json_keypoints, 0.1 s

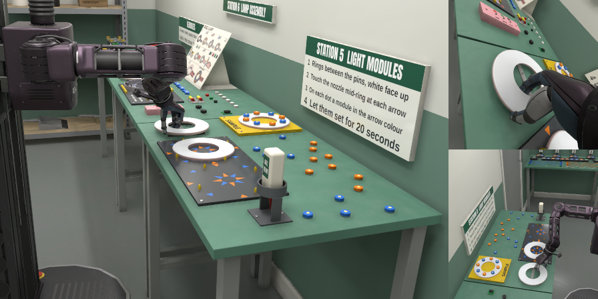R 402 172 804, 0 0 -100, 64 77 0, 43, tips 12 10 104, 20 66 105, 6 65 105, -8 34 49, -18 33 45. Base. Camera 311 -1410 1303, 16 93 -34, 99 -16 4
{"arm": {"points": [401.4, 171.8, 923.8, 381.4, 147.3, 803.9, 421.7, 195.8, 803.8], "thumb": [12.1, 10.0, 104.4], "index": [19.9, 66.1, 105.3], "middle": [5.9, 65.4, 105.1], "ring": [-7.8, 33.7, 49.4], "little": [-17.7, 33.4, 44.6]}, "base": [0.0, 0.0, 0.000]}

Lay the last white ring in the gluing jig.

{"arm": {"points": [401.2, 172.0, 927.8, 385.9, 153.1, 807.8, 416.9, 190.5, 807.8], "thumb": [13.5, 28.1, 101.6], "index": [19.1, 57.0, 104.2], "middle": [5.3, 57.2, 103.3], "ring": [-7.9, 33.7, 48.7], "little": [-17.6, 33.3, 43.9]}, "base": [0.1, 0.1, 0.000]}
